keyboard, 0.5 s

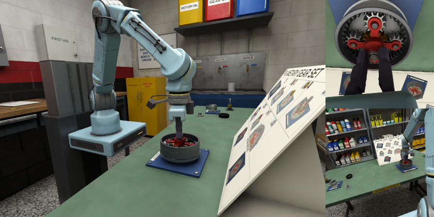R 46 170 478, 0 100 0, 17 0 99, 18. Camera 256, -1 20 98, 100 3 0

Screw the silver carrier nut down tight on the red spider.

> d6 s5 e60 x18
